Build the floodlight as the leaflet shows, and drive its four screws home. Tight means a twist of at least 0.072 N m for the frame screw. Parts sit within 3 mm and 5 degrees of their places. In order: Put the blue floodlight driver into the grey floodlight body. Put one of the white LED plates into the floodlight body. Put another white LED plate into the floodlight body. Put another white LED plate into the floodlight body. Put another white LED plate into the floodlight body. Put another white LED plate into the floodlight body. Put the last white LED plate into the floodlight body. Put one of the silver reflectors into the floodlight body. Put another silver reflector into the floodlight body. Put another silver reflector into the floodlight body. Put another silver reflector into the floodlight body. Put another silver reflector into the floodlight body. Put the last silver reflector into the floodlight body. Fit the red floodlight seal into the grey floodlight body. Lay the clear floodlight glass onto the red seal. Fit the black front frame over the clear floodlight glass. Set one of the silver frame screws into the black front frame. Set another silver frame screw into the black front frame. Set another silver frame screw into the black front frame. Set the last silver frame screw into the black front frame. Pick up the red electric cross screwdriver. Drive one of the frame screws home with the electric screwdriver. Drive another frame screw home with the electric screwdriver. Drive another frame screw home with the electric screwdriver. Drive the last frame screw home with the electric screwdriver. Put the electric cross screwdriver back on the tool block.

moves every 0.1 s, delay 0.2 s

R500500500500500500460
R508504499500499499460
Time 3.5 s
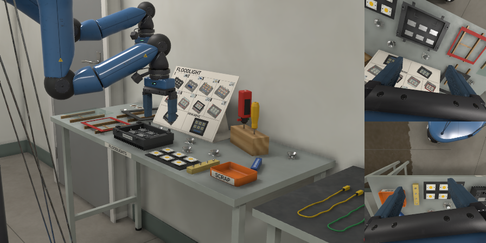C515 R481591599500600500423500563094e409557574 L462566711500600500423500563094e392524676

R521511498501497498460
R533519497501495499460
R542525497499493501466
R547527496499492501500
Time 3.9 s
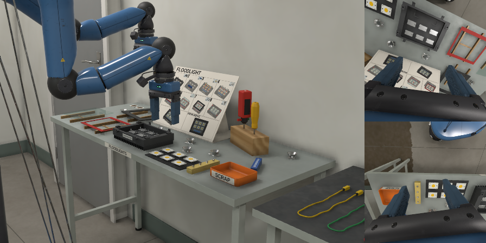C515 R489596599501600501420500560060e415557576 L462566711500600500423500563094e392524676

R549527495500492500500
R548527495500493500500
R548527496500493499500
R546526496500493499500
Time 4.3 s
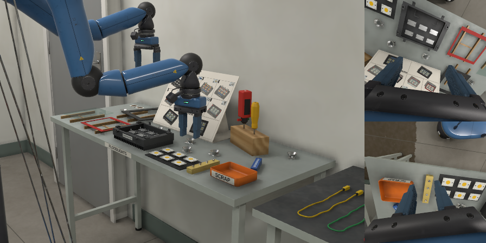C515 R511608597499600500413499550040e433555580 L462566712500600500423500563094e392524676

R543524496499493499500
R536519497499494499500
R526514498500497499500
R515508499
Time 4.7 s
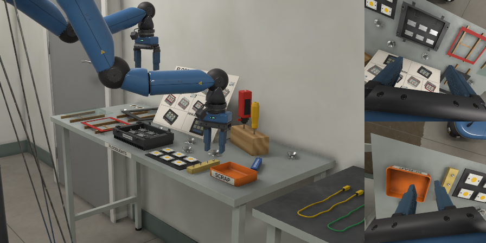C515 R529619595499600500409499541040e452548582 L462566711500600500423500563094e392524676

R505502499500499499500
hold
R499499500
hold
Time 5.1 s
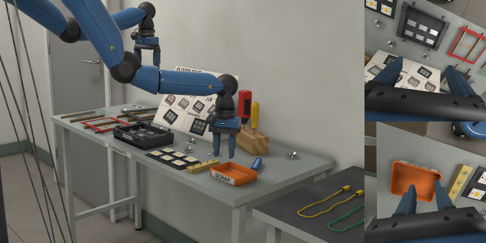C515 R533621595500600500408500540040e456546582 L462566711500600500423500563094e392524676

B502497501
B508490505
B516481510
B522473513
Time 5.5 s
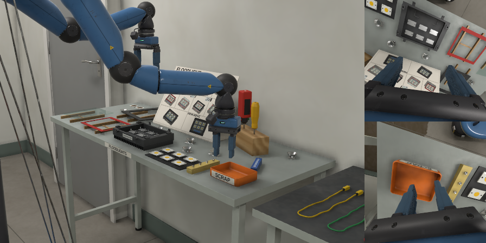C515 R536620597501600500408501539040e458546583 L463565712501600500422500563094e394524676

B525469515
B526468515
B524470514
B520475512
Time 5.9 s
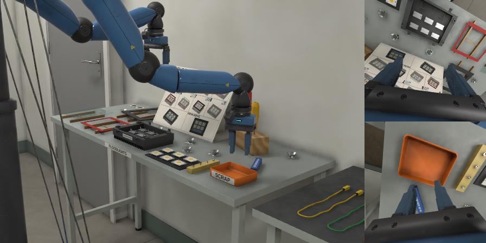C515 R555622605500600500406500534040e475546587 L478567717500600500419500559094e407524678

B513484509
B505493504
hold
hold
